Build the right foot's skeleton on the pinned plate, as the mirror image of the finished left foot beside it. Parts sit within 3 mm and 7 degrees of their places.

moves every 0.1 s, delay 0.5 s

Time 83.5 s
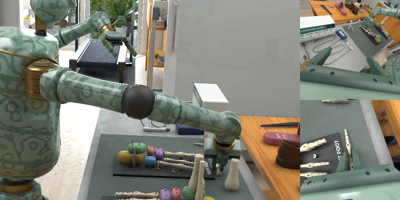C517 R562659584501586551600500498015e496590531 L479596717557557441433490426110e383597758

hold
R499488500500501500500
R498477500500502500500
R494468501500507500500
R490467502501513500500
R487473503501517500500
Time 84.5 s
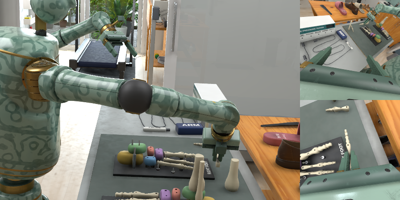C517 R561649584505586551600499491007e494585527 L479596717557557441433490426110e383597758

R486495502501519500500e490490490
R486496502500518501500e490497492
R486498502500518501500e492501492
R487498502500519501500e494499494
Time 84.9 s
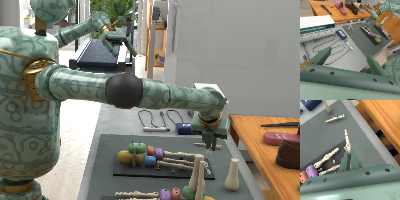C517 R555642585518586548594499465007e488579518 L479596717557557441433490426110e383597758

R486499501500519500500
R486500502500519500500
R486501502500519500500e499504498 Le500501500
R486502501500519501500
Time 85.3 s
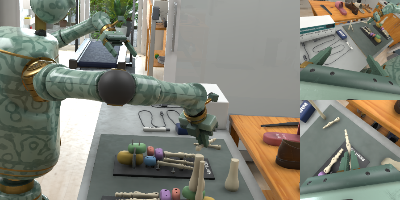C517 R549640586531586541581500441007e483576513 L479596717557557441433490426110e384597758

R486502500500519501500
R486503501500518500500
R485504502500519500500
R485505501500519500500
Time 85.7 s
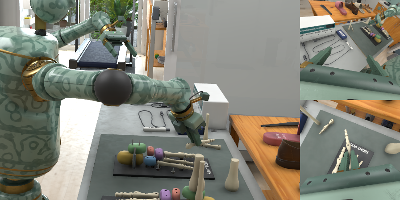C517 R544639587541586532562499421007e481575511 L479596717557557441433490426110e383596758

R485505501500518500500
R486507501500517500500
R487508501500516500500
R490509501500512500500
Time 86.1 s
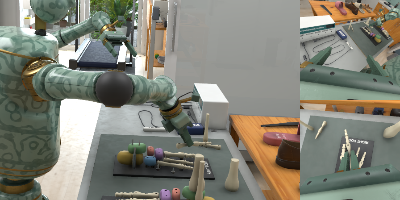C517 R538641587548586519538500408007e481576511 L479596717557557441433490426110e383597758

R493509500500508500500
R496506500
R498501500500501500500
hold
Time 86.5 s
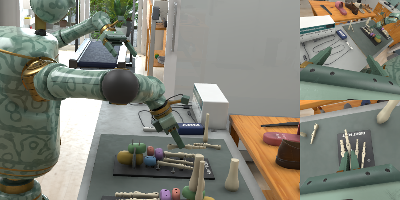C517 R531643587551586506513500401007e485576515 L479596717557557441433490426110e383597758

R500499500
hold
hold
R500502500500500500504
